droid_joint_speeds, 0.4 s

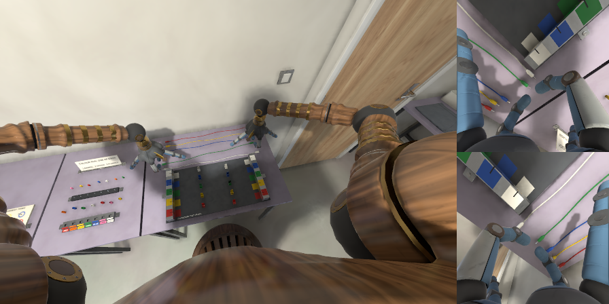R joints 55 74 -111 98 70 -72 48, 643 -297 939, -1 0 -100, 100 2 -1, 19, tips 0 -20 163, 145 0 159, 0 19 162, -144 0 159. L joints 48 90 -128 104 -100 53 -119, 609 289 938, -1 0 -100, -100 -3 1, 19, tips 0 20 163, 145 0 159, 0 -19 162, -146 0 157. Torso joints 524. Base. Camera 105 -14 1753, 52 -11 -85, -21 -98 0

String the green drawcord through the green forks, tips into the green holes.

[-0.14, -0.09, 0.03, -0.44, 0.07, 0.11, -0.31, 0.90, 0.000, 0.000, 0.000, 0.000, 0.000, 0.000, 0.000, 0.000, 0.000, 0.000, 0.000, 0.000, -0.07, -0.14, -0.02, -0.35, 0.08, -0.04, -0.23, 0.90, 0.000, 0.000, 0.000, 0.000, 0.000, 0.000, 0.000, 0.000, 0.000, 0.000, 0.000, 0.000, 0.000, 0.000, 0.000, 0.000]
